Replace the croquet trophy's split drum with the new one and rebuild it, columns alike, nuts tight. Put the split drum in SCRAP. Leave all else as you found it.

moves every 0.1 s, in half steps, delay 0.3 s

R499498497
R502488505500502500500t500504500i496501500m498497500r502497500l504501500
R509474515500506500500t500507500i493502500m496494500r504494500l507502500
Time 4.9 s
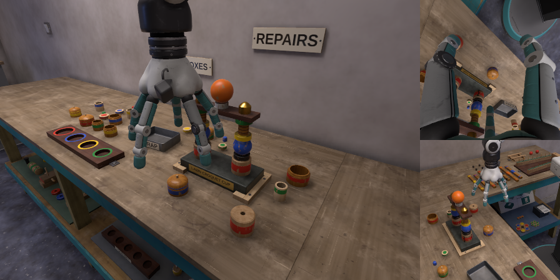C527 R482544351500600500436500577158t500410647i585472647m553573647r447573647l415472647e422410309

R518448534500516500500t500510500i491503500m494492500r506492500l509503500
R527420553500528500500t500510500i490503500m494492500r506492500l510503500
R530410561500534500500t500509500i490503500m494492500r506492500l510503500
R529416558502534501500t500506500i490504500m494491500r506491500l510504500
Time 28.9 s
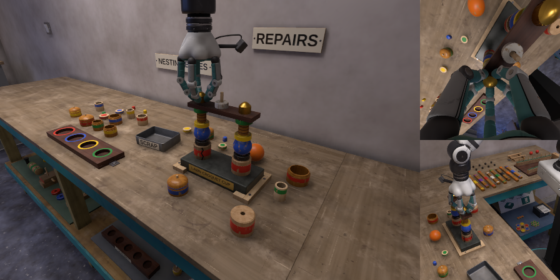C527 R493536400500600500417500444021t500481646i518494646m511515647r489515646l483494647e436414339

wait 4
Rt500508496i490503495m492491494r506491495l511504495
R500496496500502500500t500502499i497501499m498497499r502497499l503501499
Rt500499500i501500500m501500500r500501500l499500500
R499496497500510500500m500501500
R499496497500546500500t500500499i501500499m500501499r500501499
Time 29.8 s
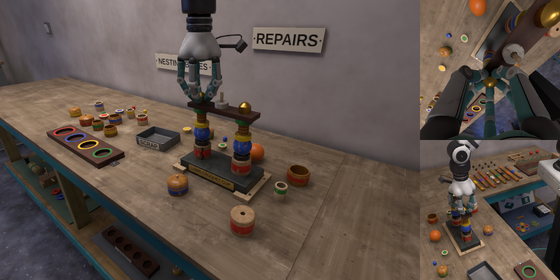C527 R493536400500600500417500444022t500481646i518494646m511516647r489515646l482494647e436415339

R499498497500584500500t500499499m500501499r499501499l499500499
R500498496500602500500t500497500i503499500m502503500r497502500l497499500
R500498496500606500500t500495500i505499500m503505500r496504500l494497499
R499498497500606500500m503504500r497503500
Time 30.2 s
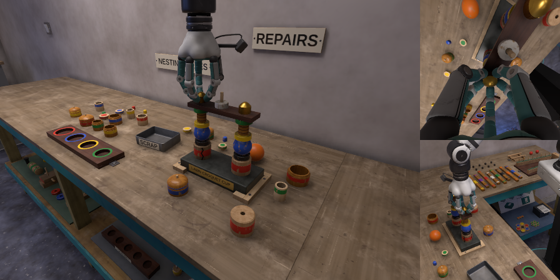C527 R493536400500600500406500465025t500479646i520493646m512517647r489517646l481494647e436414339

R499498497500606500500t500498500i502500500m501502500r499502500l497499500
R499498497500606500500
R502498496500606500500
R502498496500606500500l501500500
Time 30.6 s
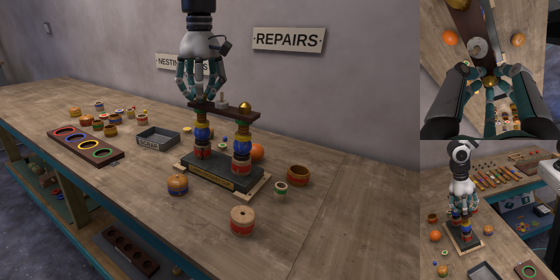C527 R493536400500600500409500542035t500474646i525492646m515521647r485520646l476492646e436414339

R499498497500606500500
R499498497500604500500
R499498497500604500500
R499498497500606500500
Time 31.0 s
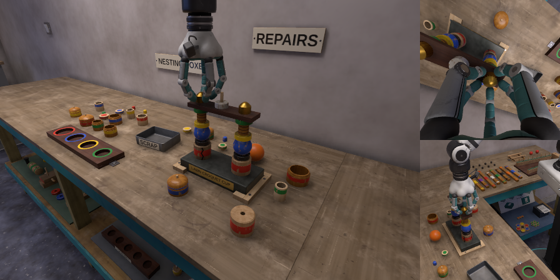C527 R493536400500600500467500594035t500474646i525492646m515521647r485520646l475492647e436415339

R499498497500606500500
R500498496500606500500
R502498496500606500500
R502498496500606500500
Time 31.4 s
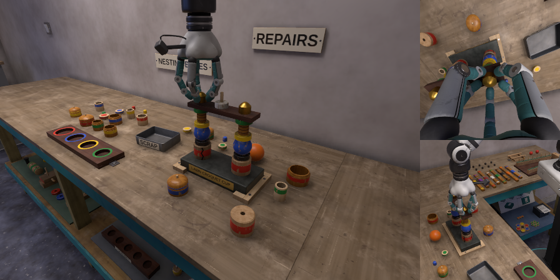C527 R493536400500600500544500590035t500474646i524492646m515521647r485520646l476492647e436414339

R499500497500606500500
R499498497500606500500
R499498497501606498500
R499498497501606498500
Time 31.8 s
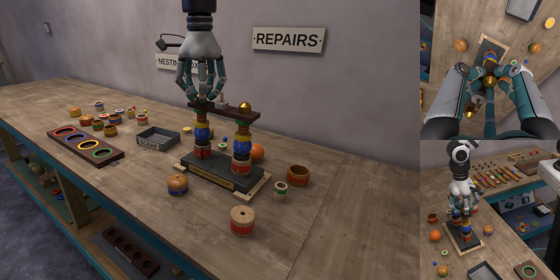C527 R493536400500600500595500531035t500474646i524492646m515521647r485520646l476492647e436415339

R499498497500604500500
R502498496502604501500
R502498496502606501500
R499498497500606500500
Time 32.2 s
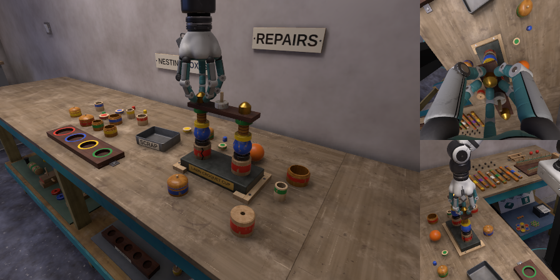C527 R493536400500600500589500454035t500474646i524492646m515521647r485520646l476492647e436414339

R499498497500606500500
R499498497500606500500
R500498496500606500500
R499498497500604500500
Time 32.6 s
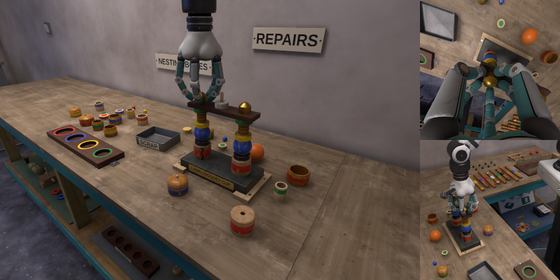C527 R493536400500600500530500405035t500474646i524492646m515521647r485520646l476492647e436414339

R499498497500578500500
R499498497500536500500
hold
hold
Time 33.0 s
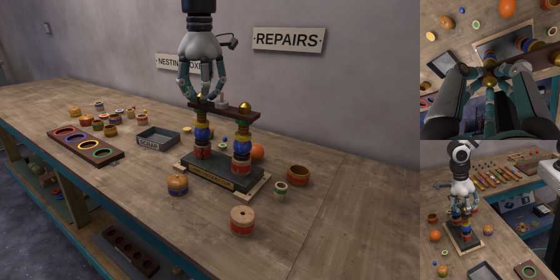C527 R493536400500600500455500411035t500474646i524492646m515521647r485520646l476492647e436414339

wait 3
R502500496
hold
hold
Ri501500500m500499500
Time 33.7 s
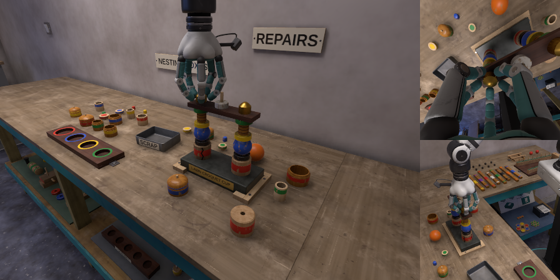C527 R493536400500600500448500415035t500474646i524492646m515521647r485520646l476492647e436414339

R499498497500498500500t500503500i497501500m498496500r502498500l504501500
R499498497500496500500t500505500i496501500m497495499r502497500l505502500
R499498497500496500500r502497500l505502500
R499498497500488500500t500505500i496501500m497496500r502496500l505502500
R499498497500454500500t500505500i496501500m497496500r502496500l505502500
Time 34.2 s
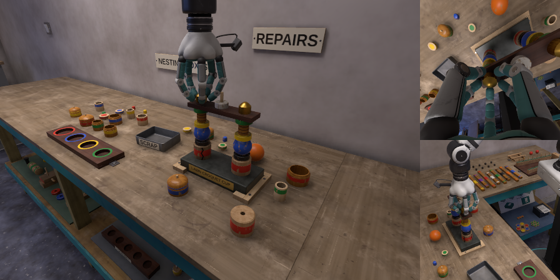C527 R493536400500600500448500414034t500475646i524492646m515520647r485520646l476492647e436415339

R500498496500416500500t500505500i496501500m500501500r503496500l503501499
R500498496500398500500t500501500i499500500m499498499r501500500l502501499
R500498496502394501500t500505497i495502497m496493496r504495497l508503496
R500498496502394501500t500509495i489503494m492488493r507491493l513505493
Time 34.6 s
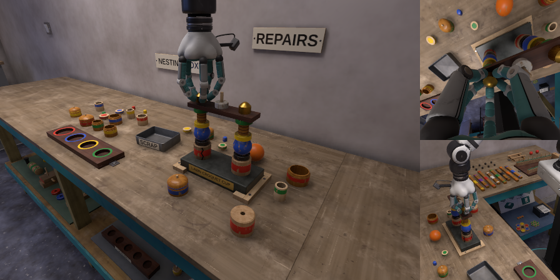C527 R493536400500600500463500407024t500480647i520494646m512517647r488516647l481494647e436415339

R500498496500394500500t500512493i485504491m490485491r510487491l517506490
R501498498501394498500i486504492r509488492
R501496498500396500500r509489493
R501496498500396500500i487504493
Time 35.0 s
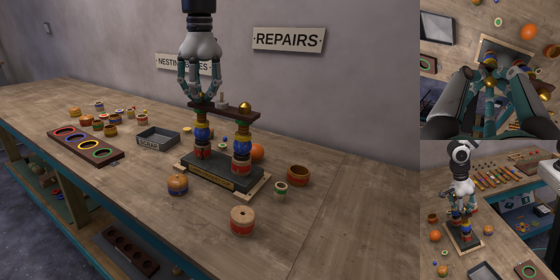C527 R493536400500600500539500408022t500481647i519494646m511516647r488515646l482494647e436415339

R501496498500394500500l515506491
R499496497502394501500
R501496498502394501500
R501496498500394500500
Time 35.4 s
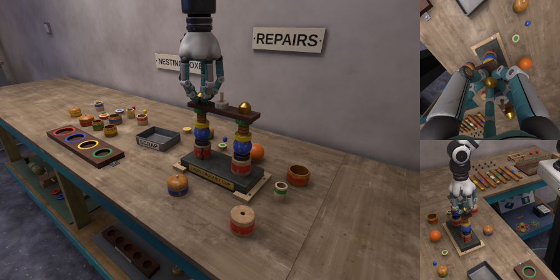C527 R493536400500600500593500463021t500482646i518494646m511516646r489515646l483494647e436415339

R499496497500394500500
R499496497500394500500
R499496497500394500500
R499496497500394500500
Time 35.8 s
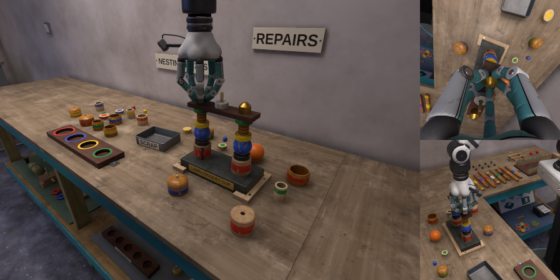C527 R493536400500600500592500540021t500482646i518494646m511516646r489515646l483494647e436415339

R499496497502396501500
R499496497502396501500
R499496497500394500500
R499496497500394500500
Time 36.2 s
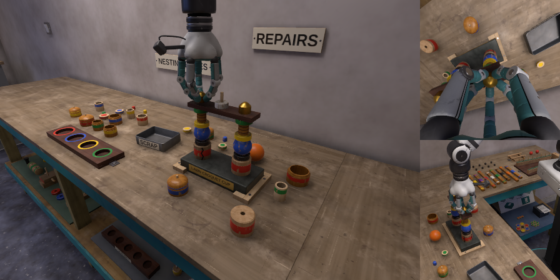C527 R493536400500600500535500594021t500482646i518494646m511516646r489515646l483494647e436415339

R499496497500394500500
R499496497500394500500
R499496497500394500500
R499496497500394500500
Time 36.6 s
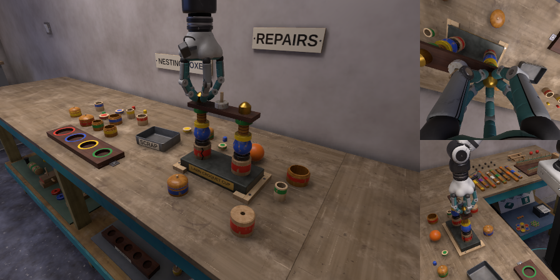C527 R493536400500600500458500591021t500482646i518494646m511516647r489515646l483494647e436415339

R499496497501394498500
R499496497501394498500
R500496496500396500500
R500496496500396500500
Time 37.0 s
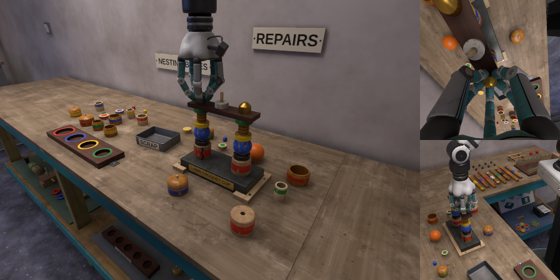C527 R493536400500600500406500534021t500482646i518494646m511516647r489515646l483494647e436415339

R500496496500422500500
R500496496500464500500
hold
hold
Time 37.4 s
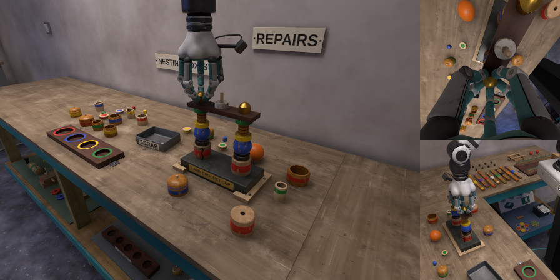C527 R493536400500600500410500457021t500482646i518494646m511516647r489515646l483494647e436414339

Rt500508496i491503495m494490494r506492494l511504494
R500496496500502500500t500502499i497501499m498497499r502497499l503501499
Rt500499500i501500500m500501500r500501500l499500500
R499498497500510500500
R499498497500546500500t500500499m501501499r500501499l500500499
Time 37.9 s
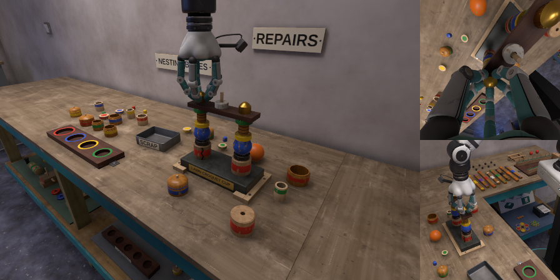C527 R493536400500600500418500443022t500482646i518494646m511516647r489515646l483494647e436414339

R499498497500584500500t500499499i501500499r499501499l500500499
R500498496500602500500t500497500i503499500m502503500r498502500l497499500
R500498496500606500500t500495500i506498500m503504500r496504500l494498499
R499498497500606500500l494497499
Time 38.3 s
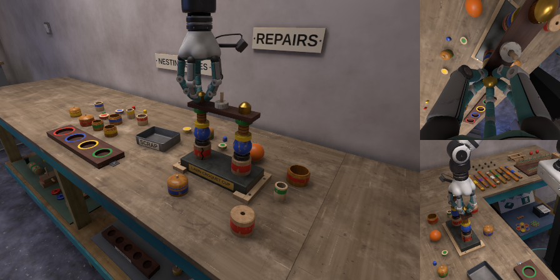C527 R493536400500600500410500457025t500480647i520494646m512517647r488517646l481494647e436414339

R499498497500606500500i502499501r499502501l497498500
R499498497500606500500
R501498498500606500500
R501498498500606500500l501501500
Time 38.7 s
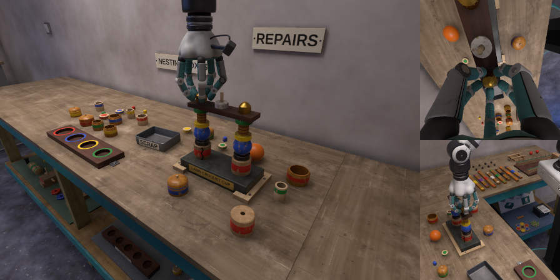C527 R493536400500600500406500533034t500475646i524492646m515520646r485520646l476493646e436414339

R500498496500606500500m500499500
R500498496500606500500
R499498497501606498500
R499498497500604500500
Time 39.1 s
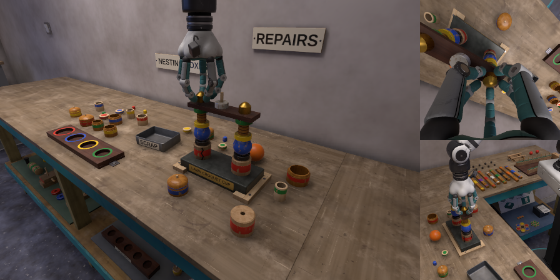C527 R493536400500600500457500590036t500474646i525492647m515521646r485521647l475492647e436415339

R499498497500604500500
R502498496500606500500
R499498497500606500500
R499498497502606501500
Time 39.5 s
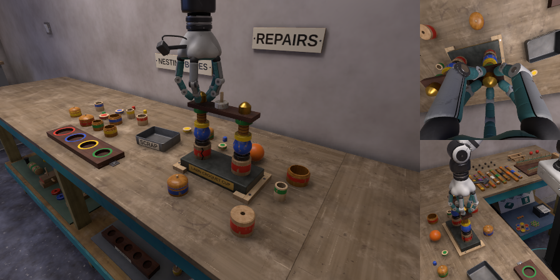C527 R493536400500600500534500594035t500474646i525492647m515520646r485521647l476492646e436414339

R499498497500606500500
R502498496500606500500
R501498498500606500500
R500498496500606500500
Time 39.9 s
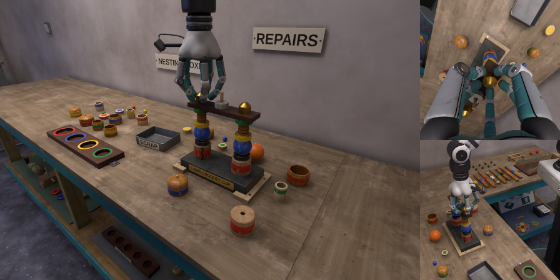C527 R493536400500600500591500541035t500474646i524492647m515520646r485521647l476492646e436414339

R499498497500604500500
R499498497501606498500
R499498497501606498500
R500498496500606500500
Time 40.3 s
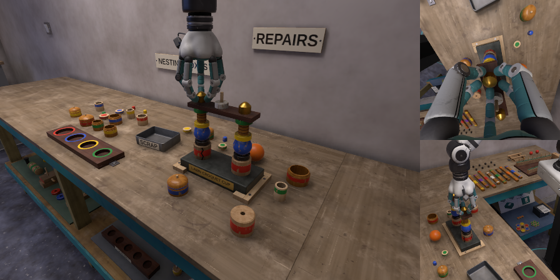C527 R493536400500600500593500463035t500474646i524492647m515520646r485521647l476492646e436415339

R500498496500606500500
R499498497500606500500
R499498497500604500500
R499498497500604500500
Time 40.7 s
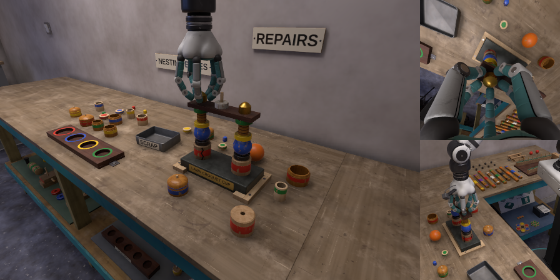C527 R493536400500600500539500408035t500474646i524492647m515520646r485521647l476492646e436414339

R499498497500578500500
R499498497501536498500
hold
hold
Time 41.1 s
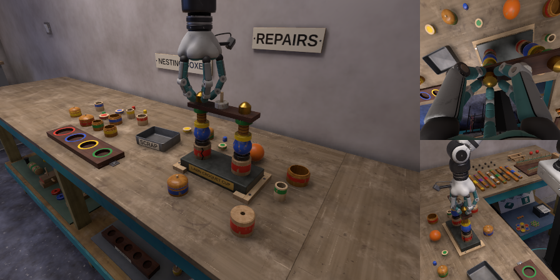C527 R493536400500600500462500408035t500474646i524492647m515520646r485521647l476492646e436414339

R502498496r501499500
R502498496502498501500t500503500i496502500m498497500r503496500l503501500
R502498496502496501500t500505500i495502500m497497500r503495500l505501500
R499498497500496500500i495502499m497496500r503495499
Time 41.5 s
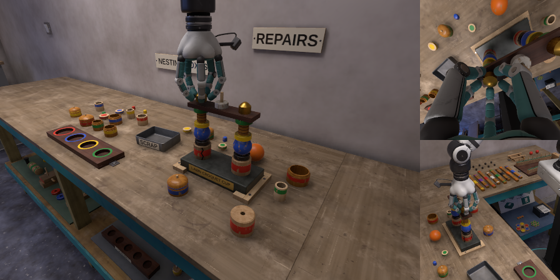C527 R493536400500600500448500415035t500474646i524492647m515520646r485521647l476492646e436414339

R499498497500488500500t500505500i494502499m497496500r504495499l505501500
R499498497500452500500t500505500i495502500m497496500r501499499l505502500
R499498497500416500500t500503500i500499500m497496500l505502500
R499498497500398500500t500502499i496500498m498497498r504496498l504502498
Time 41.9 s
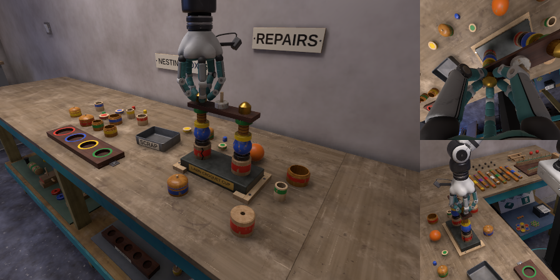C527 R493536400500600500449500414027t500478646i521493647m513518647r488517647l479493647e436414339

R499500497500394500500t500506496i490502494m494492494r508490494l509503494
R500500496500394500500t500510494i484505491m491487491r511486491l514505491
R499498497500396500500t500510494m491487491r510486491
R499496497500396500500
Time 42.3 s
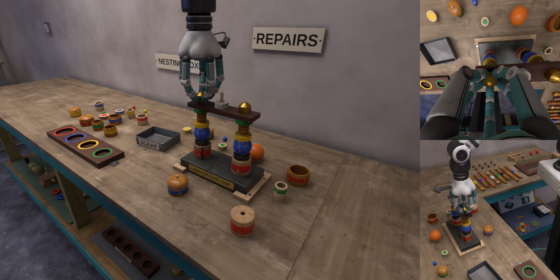C527 R493536400500600500500500400024t500480647i520494647m512516648r488516647l482494648e436414339

R501496498502394501500
R499496497502394501500
R499496497500394500500r510487492
R499496497500394500500
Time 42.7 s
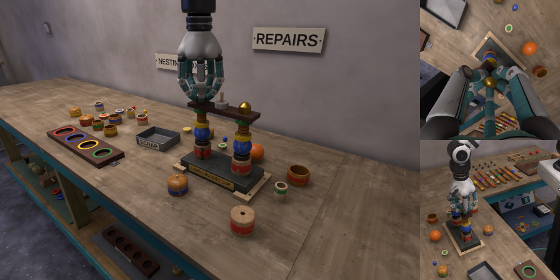C527 R493536400500600500571500430021t500481646i518494646m511515646r489515646l483494646e436414339

R499496497500394500500
R499496497500394500500
R499496497502394501500
R499496497502394501500
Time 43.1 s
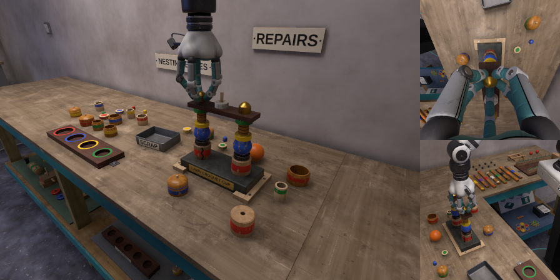C527 R493536400500600500600500502021t500481646i518494646m511515646r489515647l482494646e436414339

R499496497500396500500
R499496497500396500500
R499496497500394500500
R499496497500394500500
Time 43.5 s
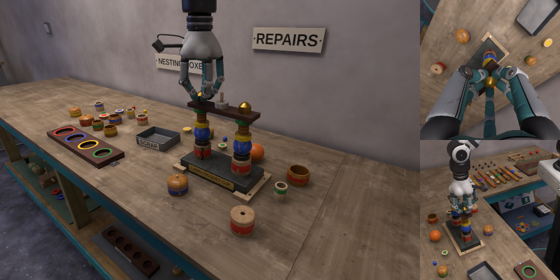C527 R493536400500600500569500573021t500481646i518494646m511515646r489515647l482494646e436414338

R499496497500394500500
R499496497500394500500
R499496497500394500500
R500496496500394500500m493487492r511488491l513506492
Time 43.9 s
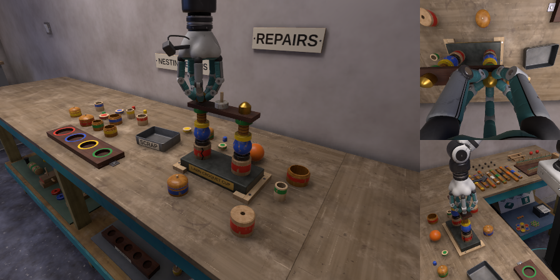C527 R493536400500600500497500600021t500481646i518494646m511515646r489515647l482494646e436414339

R500496496500394500500
R500496496500396500500
R500496496500396500500
R500496496502394501500
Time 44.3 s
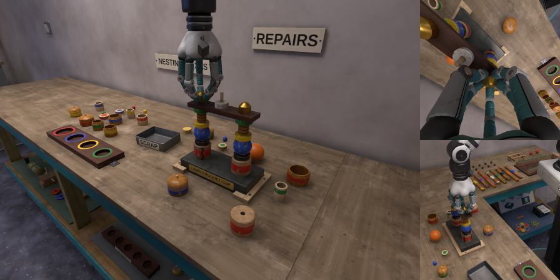C527 R493536400500600500426500568021t500481646i518494646m511515646r489515647l482494646e436414339

R499496497502394501500
R499496497500394500500
R499496497501422498500
R500496496501464498500
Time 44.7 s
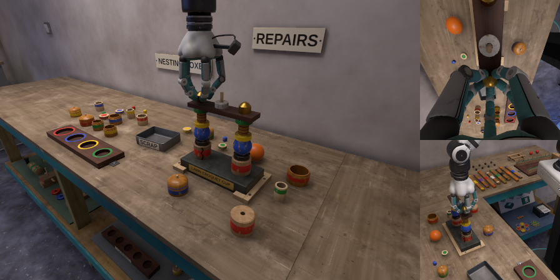C527 R493536400500600500400500495021t500481646i518494646m511515646r489515646l482494646e436414339

hold
hold
R502496496500502500500t500507497i490504495m494492495r507491495l510504495
Rt500502499i497501499m498497499r502497499l503501499
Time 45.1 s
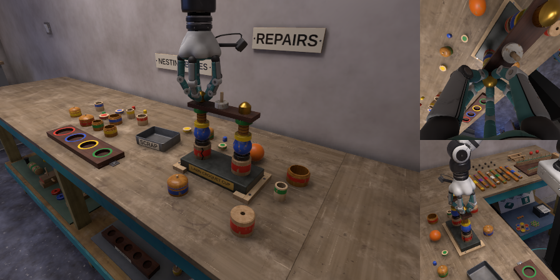C527 R493536400500600500418500443021t500481646i518494646m512515646r490515646l482494646e436414338

R499496497500502500500t500499500i501500500m501500500r500501500l499500500
R499498497500510500500
R501498498500544500500t500499499m500501499r500500499l499500499
R502498496500580500500i501500499m500501499r499500499
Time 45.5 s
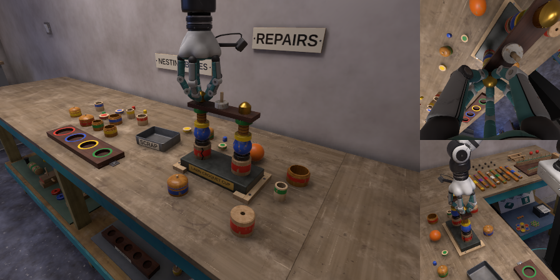C527 R493536400500600500417500444022t500481646i518494646m512515646r489515647l482494646e436414339

R500498496502596501500t500497500i503499500m501503500r498502500l497498500
R499498497502598501500i504499500m502503500r497502500l497498500
R499498497500600500500i503499500r497502499
R499500497500600500500t500499500m501502500r498502500
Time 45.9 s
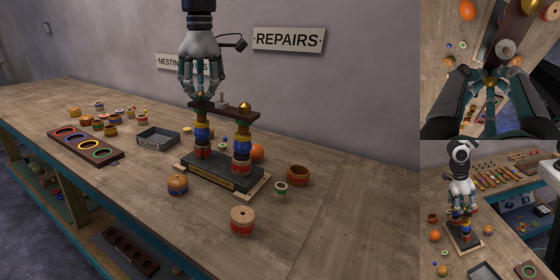C527 R493535400500600500404500472026t500479646i520493646m513516646r489518647l480494646e436414339

R499500497500600500500t500499500i501500500l499500500
R499498497500600500500t500499500l499500500
R499498497500598500500m500501500
R502498496500598500500
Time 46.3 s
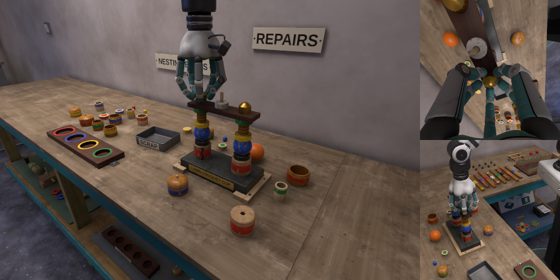C527 R493536400500600500411500545032t500476646i523492646m515519646r486520646l477492646e436414338

R502498496499600502500t500499500
R499498497499600502500
R499498497500600500500
R499498497500598500500
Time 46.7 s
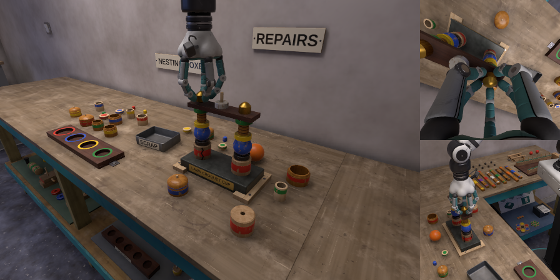C527 R493536400500600500465500594034t500475646i523492646m515520646r485520647l476492646e436414339

R500498496500598500500
R500498496500600500500
R499498497500600500500
R499498497500592500500
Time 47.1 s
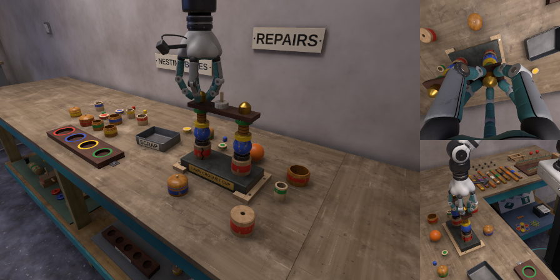C527 R493536400500600500538500592034t500475646i523492646m515520646r485520647l476492646e436414339

R501498498500558500500
hold
hold
hold
